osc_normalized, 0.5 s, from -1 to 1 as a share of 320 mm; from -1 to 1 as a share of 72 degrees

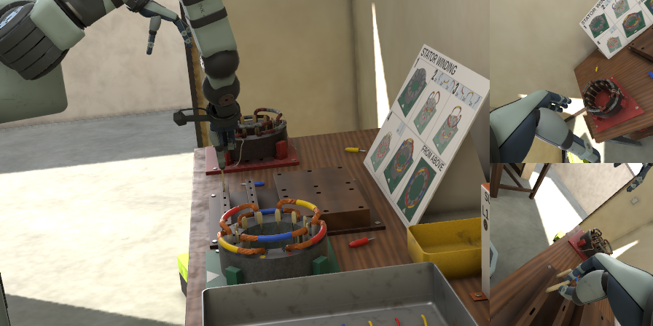R 410 -103 102, -2 0 -100, 32 95 -1, 1, tips 13 30 104, 13 49 105, 5 36 61, -8 34 54. L 425 235 297, 1 0 -100, -100 0 -1, 81, tips 13 10 103, 18 -89 104, 3 -89 105, -11 -90 102. Base. Camera -48 -1507 574, 32 89 -31, 92 -37 -10

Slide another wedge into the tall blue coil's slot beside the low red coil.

[-0.001, -0.035, 0.232, 0.000, -0.001, -0.028, 0.99, 0.000, 0.000, 0.000, 0.000, -0.004, -0.002, 0.000, 0.000, 0.000, 0.000, 0.000, 0.000, 0.000, 0.001, 0.000, 0.000, 0.000, 0.000, -1.00, 0.000, 0.000, 0.000, 0.000, 0.000, 0.000, 0.000, 0.000, 0.000, 0.000, 0.000, 0.000, 0.000, 0.000, 0.000]
